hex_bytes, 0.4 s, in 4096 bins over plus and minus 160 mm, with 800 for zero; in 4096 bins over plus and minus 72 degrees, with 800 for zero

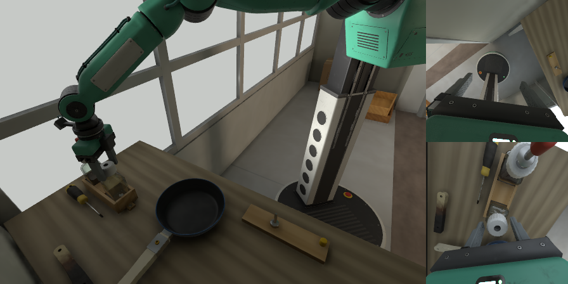R -333 400 466, -1 100 2, 11 -2 99, 60. L 651 82 427, 0 100 0, -98 0 -19, 110. Base. Camera 542, -3 57 82, 100 6 0

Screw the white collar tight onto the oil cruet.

8027FB8057FD7FE7FDFA6800800800800800800000800800800
